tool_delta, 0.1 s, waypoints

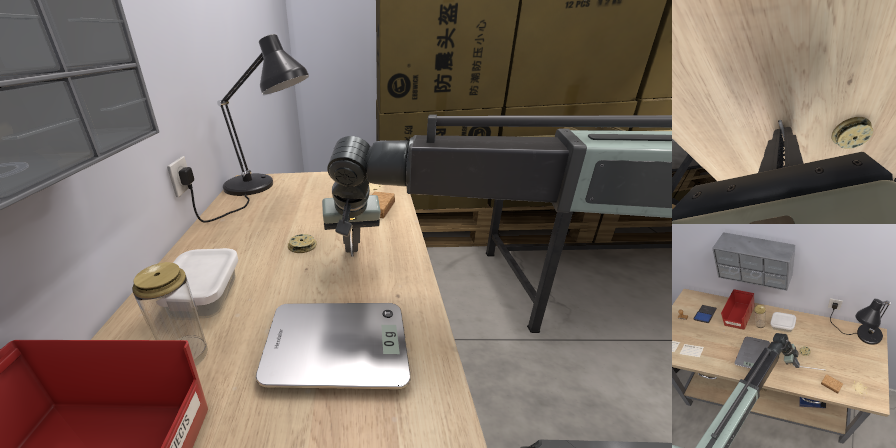R 9 422 688, -1 91 42, -100 0 -3, 5. Camera 439, -3 47 88, 100 6 0

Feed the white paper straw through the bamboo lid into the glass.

R499500498500499500502
